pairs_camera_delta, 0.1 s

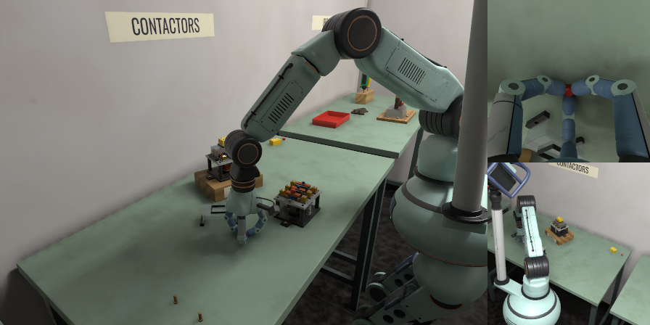R 2 197 810, 2 91 40, -92 17 -34, 11, tips 0 -13 132, 11 6 133, -12 7 133. Base. Camera 512, -3 -91 -41

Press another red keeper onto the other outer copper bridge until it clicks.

position x=+0 y=+1 z=+0 grip=-11 thumb thumb_x=+0 thumb_y=+5 thumb_z=-4 index index_x=-8 index_y=-5 index_z=-7 middle middle_x=+9 middle_y=-4 middle_z=-7
